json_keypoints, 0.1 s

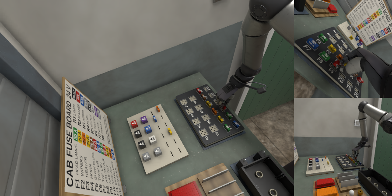R 199 -407 69, 0 0 -100, 100 -1 0, 0, tips 13 31 104, 14 48 105, 6 37 55, -8 36 48. Base. Camera 563 -60 737, -7 -64 -77, -93 33 -19
{"arm": {"points": [198.6, -407.1, 189.3, 188.7, -407.0, 69.3, 208.7, -407.2, 69.3], "thumb": [12.8, 30.9, 103.8], "index": [13.9, 48.3, 105.1], "middle": [5.5, 36.9, 54.7], "ring": [-8.4, 35.7, 48.2]}, "base": [0.0, 0.0, 0.000]}

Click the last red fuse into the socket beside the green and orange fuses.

{"arm": {"points": [196.6, -407.4, 185.5, 188.7, -406.5, 65.3, 208.7, -407.5, 65.7], "thumb": [13.6, 37.1, 101.8], "index": [14.7, 43.2, 103.7], "middle": [5.5, 36.9, 54.5], "ring": [-8.3, 35.7, 48.1]}, "base": [-0.1, 0.1, 0.000]}
